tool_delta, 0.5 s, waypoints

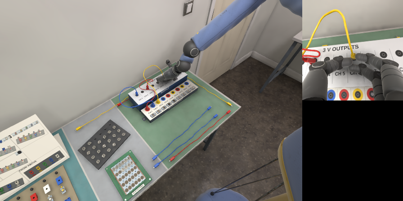R 50 832 833, -39 82 42, 85 14 51, 0, tips 0 -12 160, 15 16 161, -15 0 157. Base. Camera 921, -3 79 62, 100 4 0

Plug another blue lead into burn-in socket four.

R504498469500500500523t500489499i500508499m500520503 B500500500
